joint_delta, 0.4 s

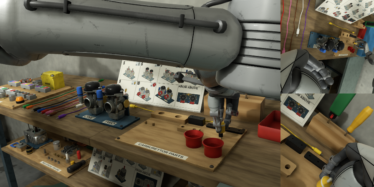R joints 44 71 -52 94 -123 51 -140, 650 -364 871, 0 0 -100, 100 0 0, 15, tips 16 34 134, 27 65 136, 7 65 135, -11 44 62. L joints 52 64 -42 52 -38 113 -129, 576 360 1159, -58 -80 18, -27 39 88, 22, tips 15 -31 134, 25 -69 136, 6 -70 135, -11 -70 131. Torso joints 730. Base. Camera -33 -636 1204, 74 60 -30, 61 -79 -8

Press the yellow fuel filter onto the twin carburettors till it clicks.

R553483524548499598539485t503529489i497484494m499488495r500503498 L501499499498500501500501t500500501i500500500r500500500 B500500500
